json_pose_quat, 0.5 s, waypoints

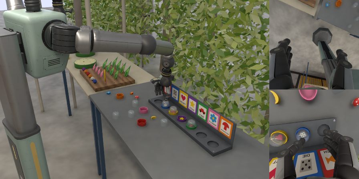R 659 -246 84, 4 15 -99, 29 94 15, 52, tips 0 -35 145, 23 34 147, 0 35 147, -23 34 146. L 298 262 460, -1 -1 -100, 1 -100 1, 126, tips 0 76 145, 23 -74 147, 0 -74 147, -23 -74 147. Base. Camera -397 -1148 780, 61 67 -43, 73 -68 -2
{"right": {"position": [0.659, -0.246, 0.084], "rotation": [0.006, 0.150, 0.986, 0.077], "gripper": 0.052, "thumb": [0.000, -0.035, 0.145], "index": [0.023, 0.034, 0.147], "middle": [0.000, 0.035, 0.147], "ring": [-0.023, 0.034, 0.146]}, "left": {"position": [0.298, 0.262, 0.460], "rotation": [0.005, 1.000, 0.005, -0.003], "gripper": 0.126, "thumb": [0.000, 0.076, 0.145], "index": [0.023, -0.074, 0.147], "middle": [0.000, -0.074, 0.147], "ring": [-0.023, -0.074, 0.147]}, "base": [0.000, 0.000, 0.000]}

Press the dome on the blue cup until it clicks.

{"right": {"position": [0.658, -0.244, 0.077], "rotation": [0.005, 0.148, 0.986, 0.079], "gripper": 0.054, "thumb": [0.000, -0.037, 0.145], "middle": [0.000, 0.034, 0.147], "ring": [-0.023, 0.034, 0.147]}, "left": {"position": [0.299, 0.262, 0.460]}}
